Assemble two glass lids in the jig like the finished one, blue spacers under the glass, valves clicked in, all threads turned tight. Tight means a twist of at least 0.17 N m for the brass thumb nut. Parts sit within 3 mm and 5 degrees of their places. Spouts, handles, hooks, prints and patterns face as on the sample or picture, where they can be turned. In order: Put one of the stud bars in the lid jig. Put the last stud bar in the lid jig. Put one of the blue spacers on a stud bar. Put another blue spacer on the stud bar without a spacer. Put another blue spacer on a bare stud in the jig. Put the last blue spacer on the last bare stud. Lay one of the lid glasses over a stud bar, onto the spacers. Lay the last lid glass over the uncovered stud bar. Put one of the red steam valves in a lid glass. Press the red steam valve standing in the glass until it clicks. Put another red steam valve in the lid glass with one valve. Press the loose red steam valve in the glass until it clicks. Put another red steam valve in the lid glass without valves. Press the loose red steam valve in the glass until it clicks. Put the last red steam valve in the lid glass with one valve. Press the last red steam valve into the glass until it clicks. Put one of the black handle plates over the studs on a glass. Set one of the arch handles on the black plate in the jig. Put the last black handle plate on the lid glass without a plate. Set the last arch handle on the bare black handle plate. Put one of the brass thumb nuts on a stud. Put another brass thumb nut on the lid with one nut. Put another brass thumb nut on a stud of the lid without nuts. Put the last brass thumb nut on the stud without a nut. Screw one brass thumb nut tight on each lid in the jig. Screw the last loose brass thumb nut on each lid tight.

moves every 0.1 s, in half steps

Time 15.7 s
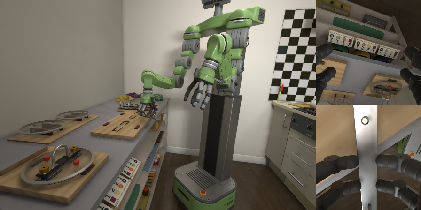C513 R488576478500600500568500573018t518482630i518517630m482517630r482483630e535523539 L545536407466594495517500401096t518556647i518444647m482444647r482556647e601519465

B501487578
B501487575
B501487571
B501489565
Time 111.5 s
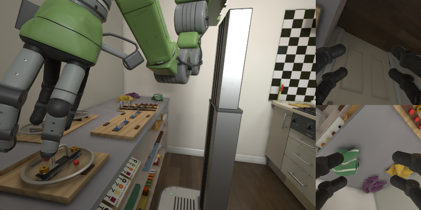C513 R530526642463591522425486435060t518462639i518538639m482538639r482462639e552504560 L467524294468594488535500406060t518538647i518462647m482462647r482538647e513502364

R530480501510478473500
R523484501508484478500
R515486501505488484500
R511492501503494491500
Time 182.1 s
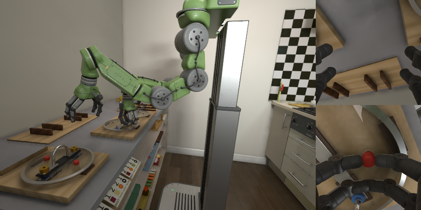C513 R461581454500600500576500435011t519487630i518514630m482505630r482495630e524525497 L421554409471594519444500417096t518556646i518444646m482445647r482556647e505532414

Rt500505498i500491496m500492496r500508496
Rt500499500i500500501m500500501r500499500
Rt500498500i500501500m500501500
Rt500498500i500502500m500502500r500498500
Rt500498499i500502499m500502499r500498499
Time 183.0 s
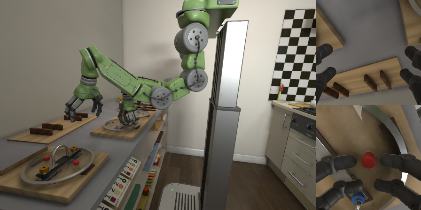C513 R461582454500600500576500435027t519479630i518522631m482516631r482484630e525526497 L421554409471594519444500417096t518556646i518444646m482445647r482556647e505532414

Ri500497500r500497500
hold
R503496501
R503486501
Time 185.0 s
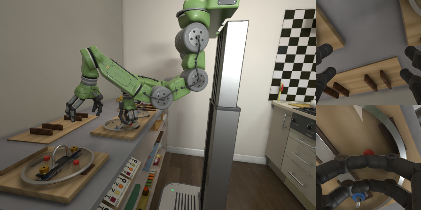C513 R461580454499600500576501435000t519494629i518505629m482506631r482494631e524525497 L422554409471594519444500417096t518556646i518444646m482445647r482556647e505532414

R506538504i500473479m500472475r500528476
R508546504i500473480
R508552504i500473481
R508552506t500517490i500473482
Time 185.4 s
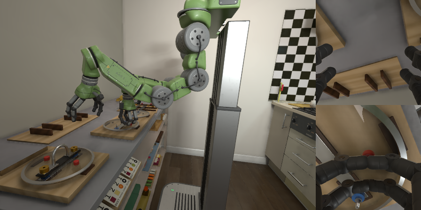C513 R461581454499600500576501435000t519494626i518505626m482505630r482495630e524525497 L422553409471594519444500417096t518556646i518444646m482445647r482556647e505532414

R506552506t500517491
hold
Ri500473484
R508548506
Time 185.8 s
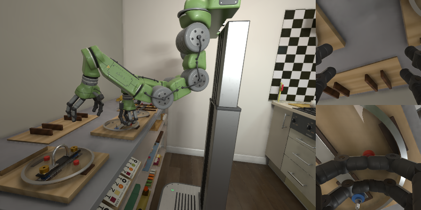C513 R460581454499600500576501435000t519494625i518505625m482505630r482495630e524525497 L422553409471594519444500417096t518556646i518444646m482445647r482556647e505533414

R506530504t500512495i500480489m500478482r500521482
R505506503t500499502i500496500m500495494r500504494
R503490503t500488504i500512504m500512500r500488500
R503476501t500486504i500516504m500515501r500485501
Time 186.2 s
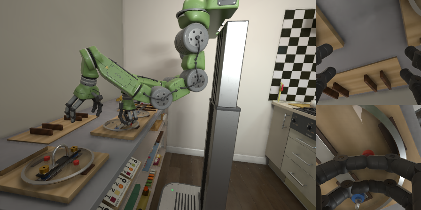C513 R461580454501600501576500435000t519491628i518506627m482506629r482493628e524525497 L421554409472594519444500417096t518556646i518444646m482445647r482556647e504533414

R503466503
R507468502m500508501
R505480503
hold
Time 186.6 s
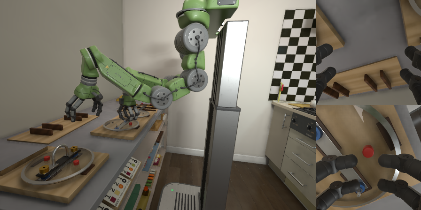C513 R461574454499600500576500435024t519480630i518520630m482520631r482480631e524522497 L422553409471594519444500417096t518556646i518444646m482445647r482556647e505532414

hold
hold
hold
hold
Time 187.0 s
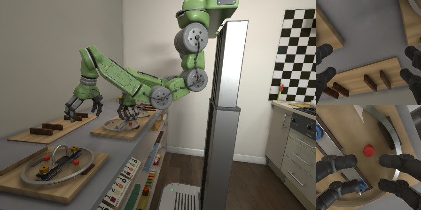C513 R461574454500600500576500435024t519480631i518520631m482520631r482480631e524522497 L421554409471594519444500417096t518556646i518444646m482445647r482556647e505532414

R505498503
hold
R503500503
hold
hold
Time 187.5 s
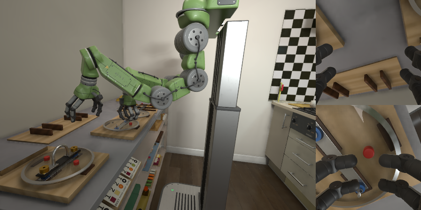C513 R461574454500600500576500435024t519480631i518520631m482520631r482480631e525522497 L421554409471594519444500417096t518556646i518444646m482445647r482556647e505532414

hold
R502494518
R502490537
R504490562
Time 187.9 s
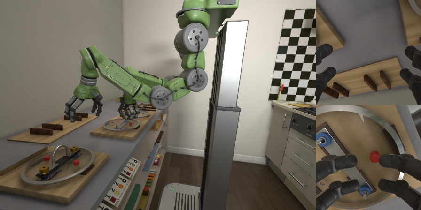C513 R461573458499600500576500435024t519480631i518520631m482520631r482480631e526522499 L421554409471594519444500417096t518556646i518444646m482445647r482556647e505532414

R504494581
R503496596
R501496603
R502498607
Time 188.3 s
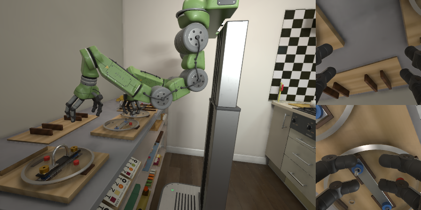C513 R461572480499600499576500435024t519480631i518520631m482520631r482480631e531524508 L421554409471594519444500417096t518556646i518444646m482445647r482556647e505532414

R505498608e522512533
R505500608502498499500e518514530
R505500608e515512527 Le498500501
R506500606
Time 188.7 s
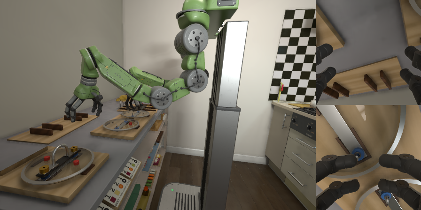C513 R461572502500600499576500436024t519480631i518520631m482520631r482480631e535527514 L421554409471594519444500417096t518556646i518444646m482445647r482556647e505533414

R508500605
R511498606
R513500607
R512500606
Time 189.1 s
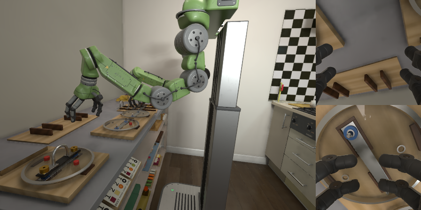C513 R463572522500600499576500436024t519480631i518520631m482520631r482480631e538528519 L421554409471594519444500417096t518556646i518444646m482445647r482556647e505533414

R514500605502498499500
R515498607
R517500606
R518502604
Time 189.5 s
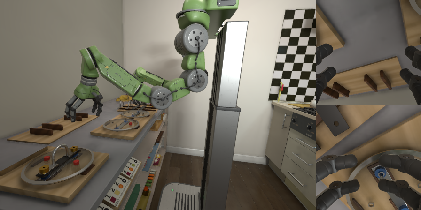C513 R466573548500600499577499436024t519480631i518520631m482520631r482480631e537529524 L421554409471594519444500417096t518556646i518444646m482445647r482556647e505533414

R521502605
R523502604
R524504604503498501500
R524504604
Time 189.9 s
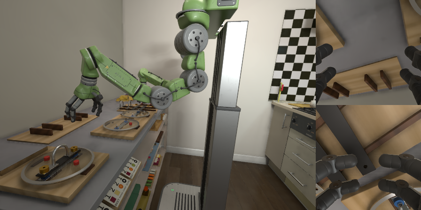C513 R470574570500600499578500437024t519480631i518520631m482520631r482480631e535530530 L421554409471594519444500417096t518556646i518444646m482445647r482556647e505533414

R526504603
R526502601
R528502600
R528502602
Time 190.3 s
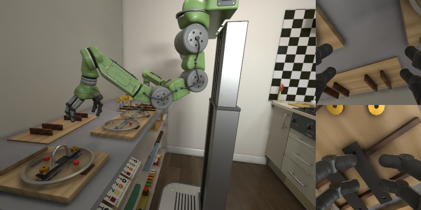C513 R475574589499600499578500437024t519480631i518520631m482520631r482480631e532529540 L421554409471594519444500417096t518556646i518444646m482445647r482556647e505533414

R530502602502498499500
R528502594
R524502585
R520502565
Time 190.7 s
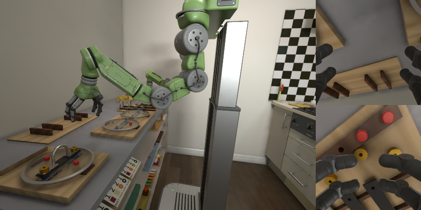C513 R481575609500600499578499438024t519480631i518520631m482520631r482480631e529528551 L421554409471594519444500417096t518556646i518444646m482445647r482556647e505533414

R513500544
R507498521
hold
hold
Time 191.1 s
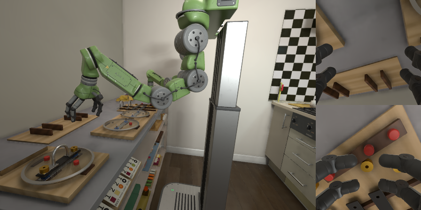C513 R483575616500600500578500438024t519480631i518520631m482520631r482480631e528527555 L422554409471594519444500417096t518556646i518444646m482445647r482556647e505533414

hold
hold
hold
R499500498
R499498496
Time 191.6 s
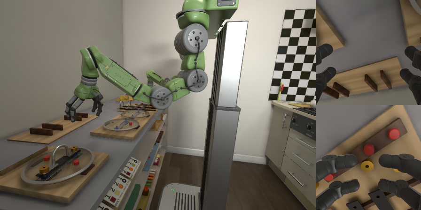C513 R482575615500600500578500438024t519480631i518520631m482520631r482480631e528527555 L422554409471594519444500417096t518556646i518444646m482445647r482556647e505533414

R499498496
hold
hold
hold
R503516497
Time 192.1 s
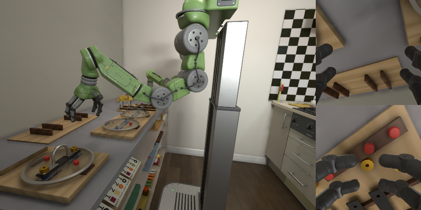C513 R482575615500600500578500438024t519480631i518520631m482520631r482480631e528527555 L422554409471594519444500417096t518556646i518444646m482445647r482556647e505533414

R503532495
R503540495
R501538497
R502532499
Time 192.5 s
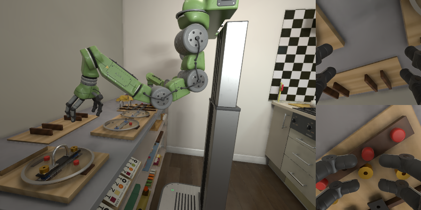C513 R482583614500600500578500438024t519480631i518520631m482520631r482480631e529531554 L422554409471594519444500417096t518556646i518444646m482445647r482556647e505533414

R502520499
R502508499
R501502497
hold
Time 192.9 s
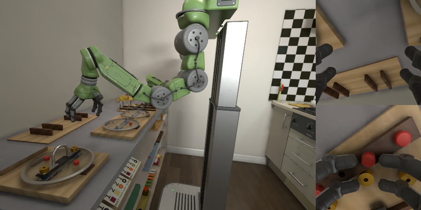C513 R482586615500600500578500438024t519480631i518520631m482520631r482480631e529532554 L422554409471594519444500417096t518556646i518444646m482445647r482556647e505533414

Rt500504500i500497500m500497500r500503500
Rt500507500i500495500m500495500r500505500
Rm500495500r500505500
Ri500495500m500495500r500505500
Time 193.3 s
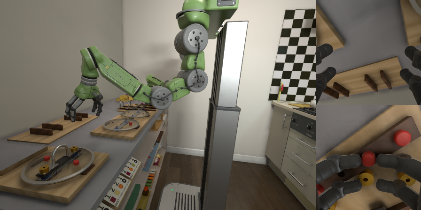C513 R482586615500600500578500438015t519485631i518517631m482516631r482484631e529532553 L422554409471594519444500417096t518556646i518444646m482445647r482556647e505533414

Rt500499500i500495500m500495500r500505500
Rt500497500i500500499m500495500r500505500
Ri500501500m500495500r500505500
Rm500495500r500505500
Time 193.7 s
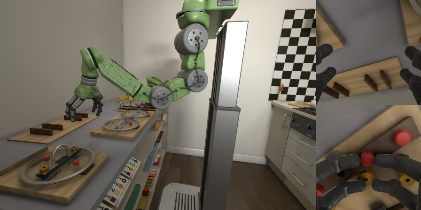C513 R482586614500600500578500438016t519483631i518515630m482511631r482489631e529532553 L422554409471594519444500417096t518556646i518444646m482445647r482556647e505533414

Ri500501500m500495500r500505500
Rm500495500r500505500
R502498499t500504499i500495498m500497498r500503498
Rt500509496i500489495m500492494r500508494
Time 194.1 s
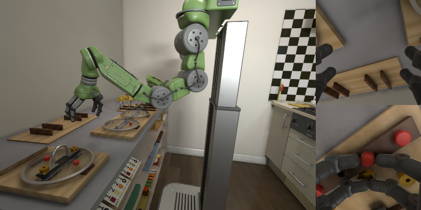C513 R482586615500600500578500438016t519484631i518516630m482507631r482494631e529532553 L421554409471594519444500417096t518556646i518444646m482445647r482556647e505533414

Rt500506500i500496500m500497499r500502499
Rt500503499i500497499m500495498r500505498
Rt500506497i500491495m500490495r500510495
Rt500510493i500485490m500485489r500516489
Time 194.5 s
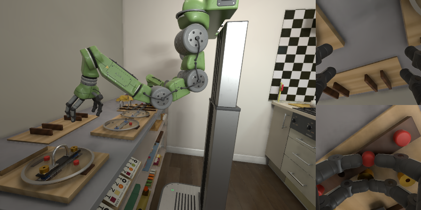C513 R482586615500600500578500438012t519486631i518514631m482506630r482494630e529532554 L422554409471594519444500417096t518556646i518444646m482445647r482556647e505533414

Ri500485491m500485490r500515490
Rt499510494i500484491m500484490r500516490
hold
hold
